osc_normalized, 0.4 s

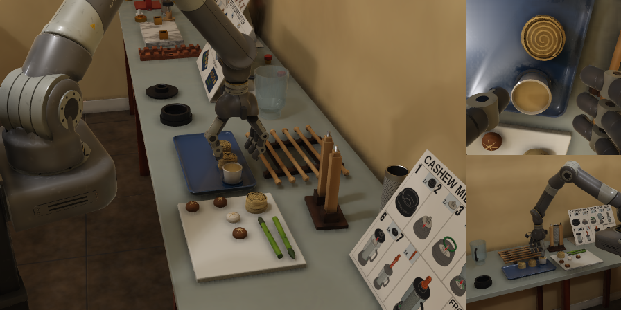R 585 234 894, 0 0 -100, 99 -17 0, 71, tips 0 -48 176, 30 46 178, 0 46 178, -30 46 178. Base. Camera -104 -1016 1672, 42 77 -49, 88 -48 0

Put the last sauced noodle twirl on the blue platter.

[-0.114, -0.584, -0.002, 0.000, 0.000, 0.000, 0.06, 0.000, 0.000, 0.000, 0.000, 0.000, 0.000, 0.000, 0.000, 0.000, 0.000, 0.000, 0.000, 0.000, 0.000, 0.000]
